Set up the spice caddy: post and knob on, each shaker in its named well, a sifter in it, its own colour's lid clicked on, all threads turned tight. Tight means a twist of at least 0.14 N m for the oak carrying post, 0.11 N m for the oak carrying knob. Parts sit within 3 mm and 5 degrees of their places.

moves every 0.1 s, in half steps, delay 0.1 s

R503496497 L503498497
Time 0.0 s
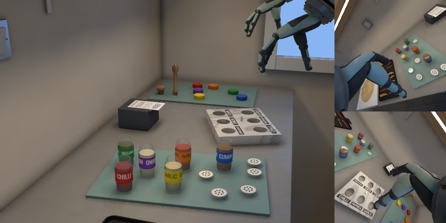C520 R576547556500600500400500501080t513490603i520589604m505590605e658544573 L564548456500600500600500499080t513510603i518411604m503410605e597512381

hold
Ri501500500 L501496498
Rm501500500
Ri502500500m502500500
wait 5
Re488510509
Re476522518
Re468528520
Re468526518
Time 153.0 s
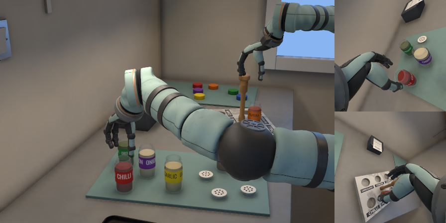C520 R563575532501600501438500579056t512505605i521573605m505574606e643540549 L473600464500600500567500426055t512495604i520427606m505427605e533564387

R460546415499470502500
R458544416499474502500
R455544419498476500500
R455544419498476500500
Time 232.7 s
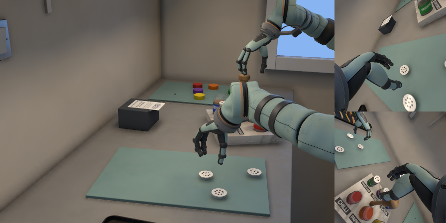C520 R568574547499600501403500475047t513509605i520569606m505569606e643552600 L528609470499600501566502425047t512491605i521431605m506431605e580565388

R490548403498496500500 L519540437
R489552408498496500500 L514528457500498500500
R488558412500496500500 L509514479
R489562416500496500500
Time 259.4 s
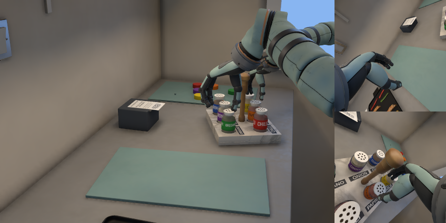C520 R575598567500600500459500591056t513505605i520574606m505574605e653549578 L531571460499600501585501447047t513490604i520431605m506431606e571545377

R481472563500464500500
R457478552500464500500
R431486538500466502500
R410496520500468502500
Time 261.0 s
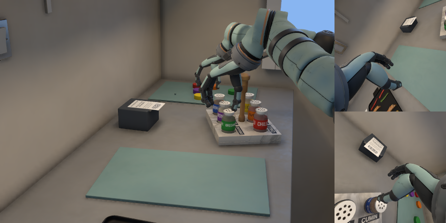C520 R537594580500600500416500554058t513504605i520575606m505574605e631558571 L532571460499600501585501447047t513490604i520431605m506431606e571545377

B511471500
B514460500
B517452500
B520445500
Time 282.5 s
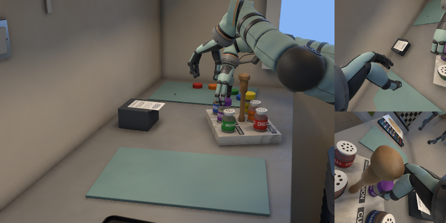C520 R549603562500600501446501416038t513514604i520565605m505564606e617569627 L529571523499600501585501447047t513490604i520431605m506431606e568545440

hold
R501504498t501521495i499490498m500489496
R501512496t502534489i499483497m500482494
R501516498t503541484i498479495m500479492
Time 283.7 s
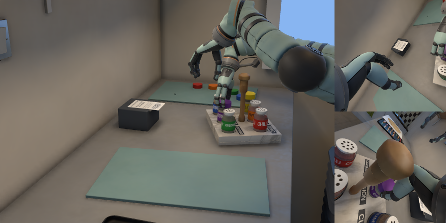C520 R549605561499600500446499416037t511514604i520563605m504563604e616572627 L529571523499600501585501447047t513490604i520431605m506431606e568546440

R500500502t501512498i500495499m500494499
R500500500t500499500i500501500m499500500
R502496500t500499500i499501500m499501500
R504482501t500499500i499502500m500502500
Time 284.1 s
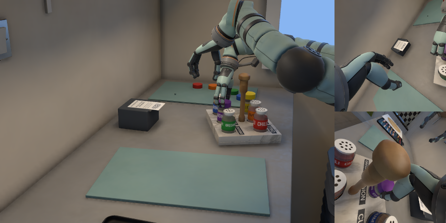C520 R549605562500600500445500416040t511511604i520564605m504564605e616570627 L528571523499600501585501447047t513490604i520431605m506431606e568546440

R502464501500504500500t500499500i499502500m500502500
R502456508500514502500t500495499i500506500m500506500
R505458521500526502500t501491500i500511501m501511501
R506464550500544500500t501493500i500508500m501508500
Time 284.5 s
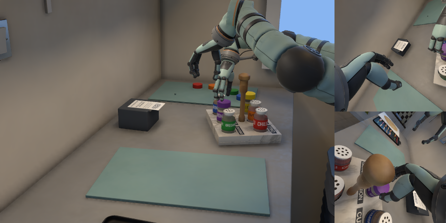C520 R548599563500600500441500419044t511509604i519567605m504567605e617566627 L528571523499600501585501447047t513490604i520431605m506431606e568545440

R505470577500556500500t502497500i500504500
R505482596500560500500t501500500m501501500
R505492604500560500500
R506500606500560500500
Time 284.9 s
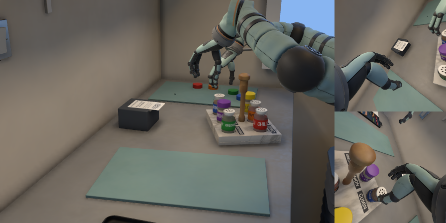C520 R549593578500600500415500447058t512503604i520575605m505574605e627560634 L529571523499600501585501447047t513490604i520431605m506431606e568545440

R506504606502558500500
R506506606502558500500
R505508604500558500500
R505510604500558500500
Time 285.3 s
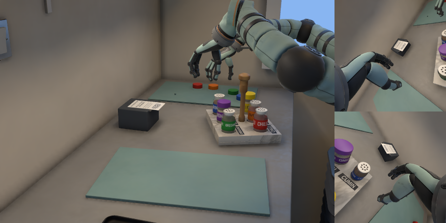C520 R550594602500600500401500490058t512504604i520575605m505575605e639558639 L529571523499600501585501447047t513490604i520431605m506431606e568545440

R506512606502560500500e520494505
R506514606502560500500e513494503
R507516603502560500500
R507522601502562500500
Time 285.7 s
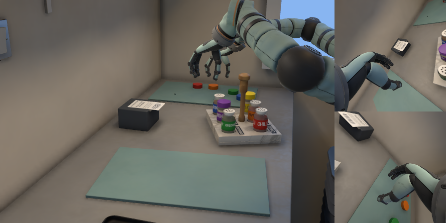C520 R551598628500600499408500540058t512504604i520575605m505575605e644556641 L529571523499600501585501447047t513490604i520431605m506431606e568545440

R507526601502562500500
R507530601502562500500
R506532599502562500500
R505534596502562500500
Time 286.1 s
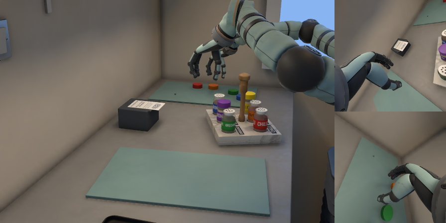C520 R552604651500600499437501577058t512504604i520575605m505575605e643558642 L529571523499600501585501447047t513490604i520431605m506431606e568545440

R507538595502560500500
R506538589502556500500
R505536579502550500500
R504528559502538500500
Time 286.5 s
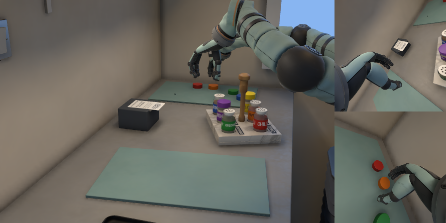C520 R553612670500600499471501596058t512504604i520575605m505575605e636563639 L529571523499600501585501447047t513490604i520431605m506431606e568545440

R503516536502524500500
R501506514502512500500
R502500501
hold
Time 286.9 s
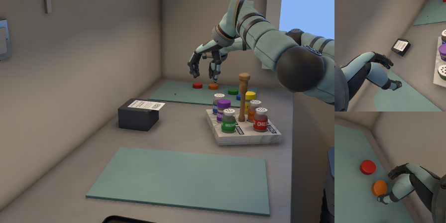C520 R554617680500600500492500600058t512504604i520575605m505575605e629567636 L528571523499600501585501447047t513490604i520431605m506431606e568545440

hold
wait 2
R501496496
R500496494
hold
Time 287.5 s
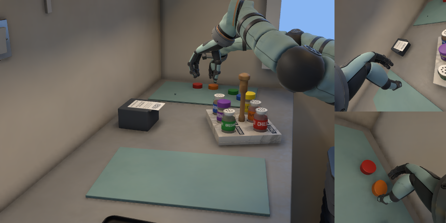C520 R553617679500600500492500600058t512504604i520575605m505575605e629567636 L529571523499600501585501447047t513490604i520431605m506431606e568545440

hold
hold
R503512497
R506528499e491510496
R504530499
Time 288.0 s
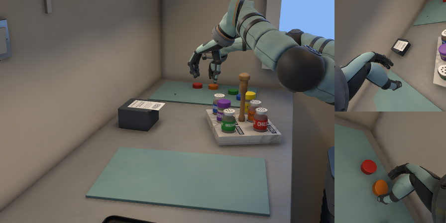C520 R553618679500600500492500600058t512504604i520575605m505575605e629567636 L529571523499600501585501447047t513490604i520431605m506431606e568545440

R501524498
R503514497
R503504497
hold
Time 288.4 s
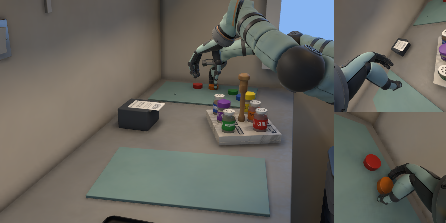C520 R554624679500600500492500600058t512504604i520575605m505575605e628569636 L529571523499600501585501447047t513490604i520431605m506431606e568545440

hold
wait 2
Rt500507500i500493500m500494500
Rt500513500i500488500m500489500
Rt500513500i500487500m500488500
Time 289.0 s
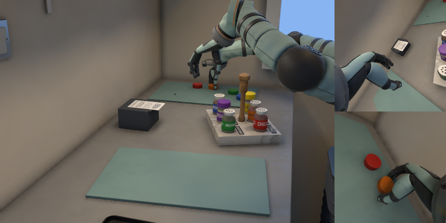C520 R554624679500600500492500600056t512504604i520573605m505574605e628569636 L529571523499600501585501447047t513490604i520431605m506431606e568545440

Rt500508500i500492500m500491500
Rt501504500i500499500m500500499
Rt501511499i500498500m500498499
Rt502517497i499495499m500496498
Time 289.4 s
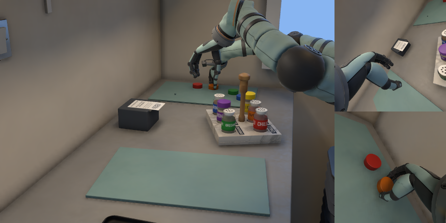C520 R554624679500600500492500600041t512511605i520565605m505565606e628569636 L529571523499600501585501447047t513490604i520431605m506431606e568545440

Rm500494498
Rt501517497i499490498m500491498
Rt501516497
R503488495
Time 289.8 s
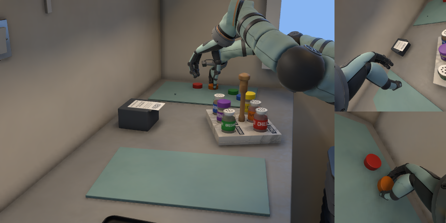C520 R554624679500600500492500600039t513514604i520566605m505566605e628569636 L529571523499600501585501447047t513490604i520431605m506431606e568545440

R504474491
R503466470500498500500
R504468441500494500500
R506472416500492500500
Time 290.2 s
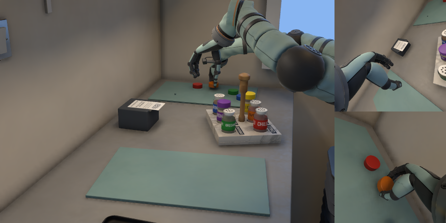C520 R554621677500600500491500600039t513514604i520565605m506566605e630567637 L529571523499600501585501447047t513490604i520431605m506431606e568545440

R508474401500494500500
R506474393500494500500
R506474391498492499500
R507474395498492499500e489476488
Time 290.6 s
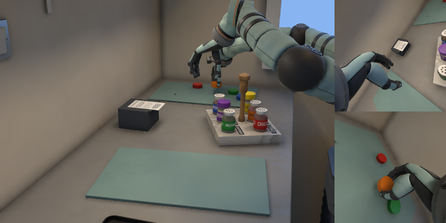C520 R555615657499600501486499599039t513514604i520565605m506566605e634561638 L529571523499600501585501447047t513490604i520431605m506431606e568545440

R505476406498494499500e484478485
R505482422500494498500e486482487
R505486437500494498500
R503490456
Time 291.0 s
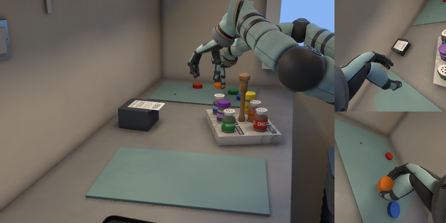C520 R556611637500600500480500598039t513514604i520565605m506566605e632556636 L529571523499600501585501447047t513490604i520431605m506431606e568545440

R503494479
hold
hold
hold
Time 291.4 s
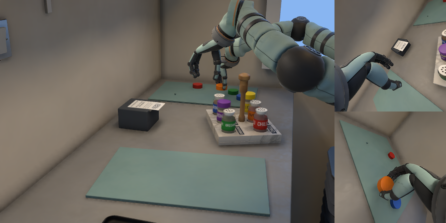C520 R556610631501600500479500598039t513514604i520565605m506566605e631555635 L528571523499600501585501447047t513490604i520431605m506431606e568545440

R502496500
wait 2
R502496500
hold
R502496500
hold
B499501500
B492505500
B480513499
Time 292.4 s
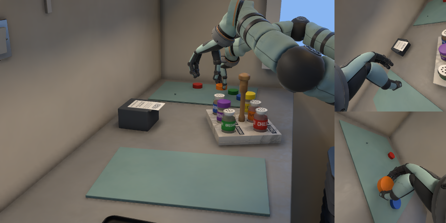C520 R556610631501600500479500598039t513514604i520565605m506566605e631555634 L529571523499600501585501447047t513490604i520431605m506431606e568545440

B468521499
B462526499
B462525500
B468521500
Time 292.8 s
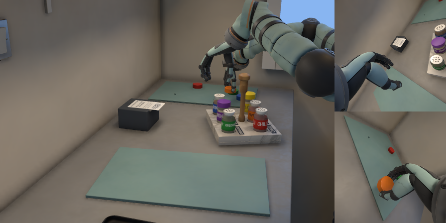C520 R566610620501600500479500598039t513514604i520565605m506566605e641554623 L538570512499600501584501447047t513490604i520431605m506431606e578545428

B481512500
hold
hold
hold
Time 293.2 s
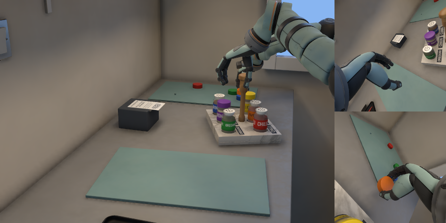C520 R573609611501600500479500598039t513514604i520565605m506566605e647555615 L546570502499600501584502447047t513490604i520431605m506431606e584546421

hold
hold
hold
hold
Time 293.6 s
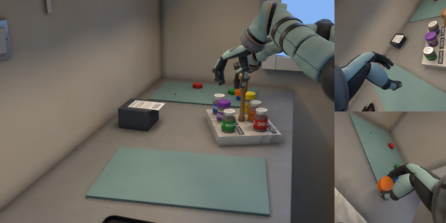C520 R573610612501600500479500598039t513514604i520565605m506566605e648555615 L545571504499600501584501446047t513490604i520431605m506431606e584545421

hold
hold
hold
R506470484500498500500t500516497m500492499
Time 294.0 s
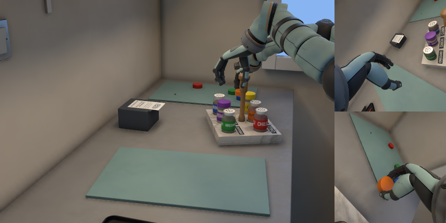C520 R572611612501600500479500598039t513514604i520565605m506566605e647555615 L544571504499600501584501446047t513490604i520431605m506431606e584545421

R509442469500494500500
R509426452500490500500
R507422436500490500500
R504434425500490500500
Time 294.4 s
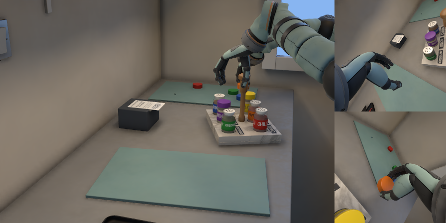C520 R574601606501600500475500597039t512514604i520565605m506566606e648550614 L545571504499600501584501446047t513490604i520431605m506431606e584545421

R503454415500490500500
R503482404500492500500
R503506396500494500500
R505524396
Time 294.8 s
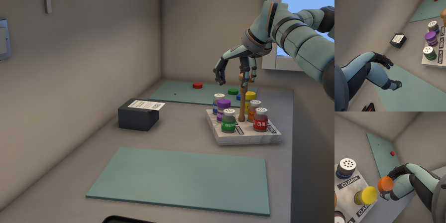C520 R574591588500600500468500595039t512514604i520565605m506566606e644542607 L545571504499600501584501446047t513490604i520431605m506431606e584545421

R506532402
R507530420498498499500
R506522443
R505512472
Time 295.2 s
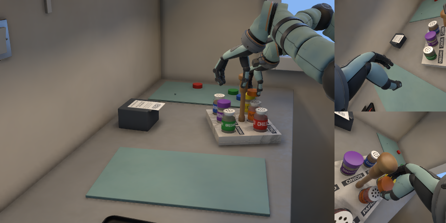C520 R575598567501600500467500594039t512514604i520565605m506566606e635539597 L545571504499600501584501446047t513490604i520431605m506431606e584545421

R504502493
hold
hold
R500498506484500496500t502516497
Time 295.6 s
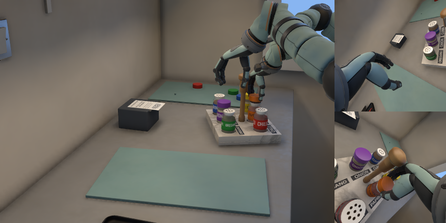C520 R575600563501600500466501594039t512514604i520565605m506566606e633539595 L545571504499600501584501446047t513490604i520431605m506431606e584545421

R499502511471500491500
R500506510473500490500e505534530
R501506504482500494500
R503504497498500499500
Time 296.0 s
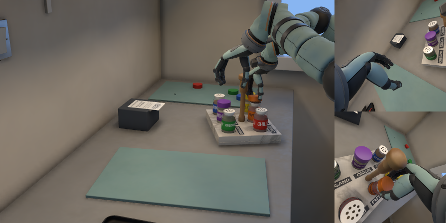C520 R575601564506599484467517593039t512514604i520565605m506566606e635543600 L545571504499600501584501446047t513490604i520431605m506431606e584545421

R506502490511500503500
R505504488525500508500
R504504491530500511500
R503500495521500509500
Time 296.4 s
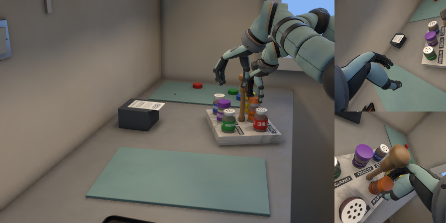C520 R575602564504599491467510594039t512514604i520565605m506566606e633543598 L545571504499600501584501446047t513490604i520431605m506431606e584545421

hold
hold
hold
hold
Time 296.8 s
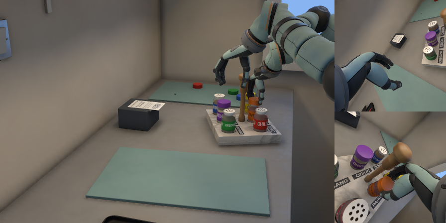C520 R575603563500600500466500594039t512514604i520565605m506566606e632541595 L545571504499600501584501446047t513490604i520431605m506431606e584545421

R504498499
hold
R504498499
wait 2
R502504501t503521495i498488498m499489497
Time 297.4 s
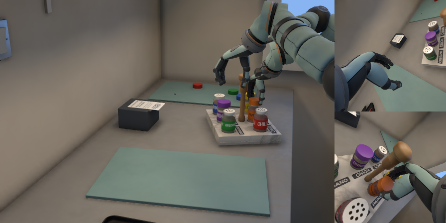C520 R576603563501600500466500594039t512514604i520565605m506566606e632541595 L545571504499600501584501446047t513490604i520431605m506431606e584545421

R500512502t504534488i498482496m499483494
R502516501t505541483i498478494m499479492
R502518501i498478494m500480493
R502522501t505541482i498477494
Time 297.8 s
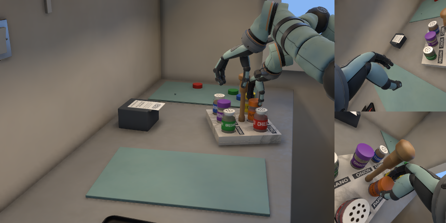C520 R575605563500600500466500594037t513515604i520565605m505565605e632542595 L545571504499600501584501446047t513490604i520431605m506431606e584545421

R502526501t504541482i497478494m500480493
hold
R500522502
hold
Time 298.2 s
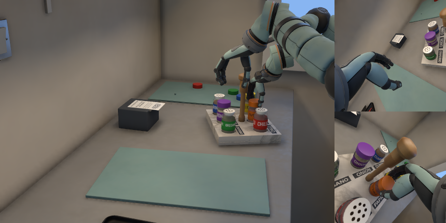C520 R575605563499600500466499594037t514515604i521564605m505564604e631543595 L545571503499600501584501446047t513490604i520431605m506431606e584546421

hold
R502510501t503533489i498483497m500485496
R502500501500502498500t501512498i499494499m500495499
R502500501t500499500i500501500m500501500
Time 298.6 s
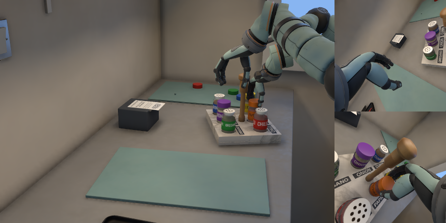C520 R575605563500600500466500594037t513514604i520564605m504564604e631543595 L545571504499600501584501446047t513490604i520431605m506431606e584546421

R504498501t500499500i500501500
R504482501t500499500i500502500m500502500
R504466501t500499500i500502500m500502500
R505458505500490500500t500495499i500506500m500506500
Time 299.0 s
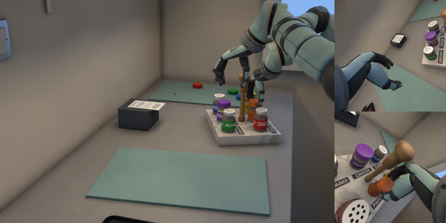C520 R575603564500600500467500594042t513511604i520566605m504566604e632541595 L544571504499600501584501446047t513490604i520431605m506431606e584545421

R506458515500478500500t500490500i500510501m501510501e522508532
R508462539500472500500t500492500i500508500m501508501
R511468567500472500500t500496501i500503500m501503501
R514478587500474500500
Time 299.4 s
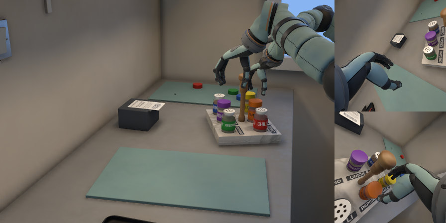C520 R576595570500600500452500588059t513503604i520575605m505575605e638541601 L545571504499600501584501446047t513490604i520431605m506431606e584546421

R514490597500478500500t500501500
R513498600500484500500
R513506600500486500500
R510516598500486500500
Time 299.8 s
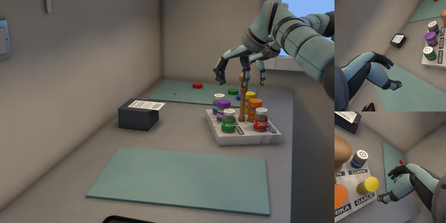C520 R579593591501600500439501579058t513504604i520575605m505574605e652548615 L545571504499600501584501446047t513490604i520431605m506431606e584546421

R508524597502488500500
R505534594502488500500
R502542588500488500500
R499548587500490502500
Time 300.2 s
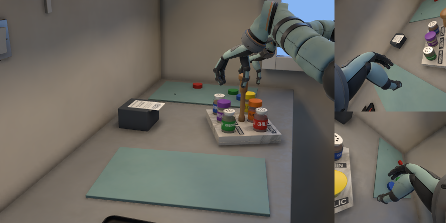C520 R580600613501600500432501573058t513504604i520575605m505574605e665555623 L545571504499600501584501446047t513490604i520431605m506431606e584546421

R499550587500490502500
R501550584502490500500
R499548579502490500500
R502538564500492502500
